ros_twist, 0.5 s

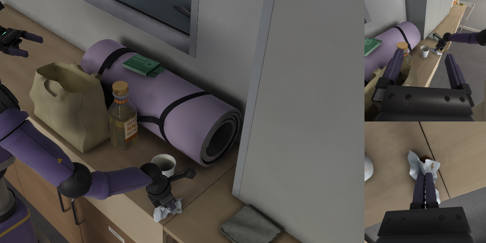R 362 -378 921, 35 -12 -93, -31 -95 0, 2. L 273 100 1295, 44 -90 -7, -90 -43 -4, 68. Camera -228 -927 1934, 57 50 -65, 68 -73 3

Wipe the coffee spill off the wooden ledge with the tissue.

right_twist: {linear: {x: -0.012, y: 0.021, z: -0.014}, angular: {x: 0.00, y: -0.03, z: 0.00}}
right_gripper: {position: 0.000}
left_twist: {linear: {x: 0.000, y: 0.001, z: 0.000}, angular: {x: 0.00, y: 0.00, z: 0.00}}
left_gripper: {position: 0.068}
